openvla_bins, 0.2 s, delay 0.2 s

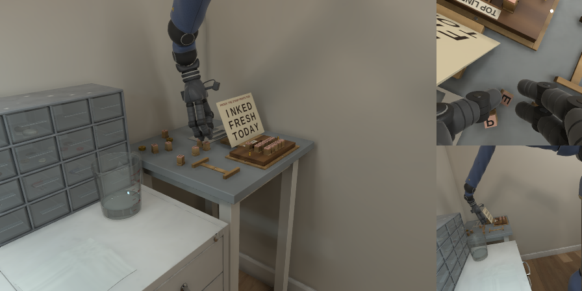R -38 -44 1068, 26 94 22, -31 29 -91, 17, tips 0 -21 176, 15 19 178, -15 19 178. Base. Camera 409, -1 -93 -36

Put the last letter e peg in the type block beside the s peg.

128 128 129 128 128 128 32 128 127 128 128 128 128 128 130 128 128 128 128
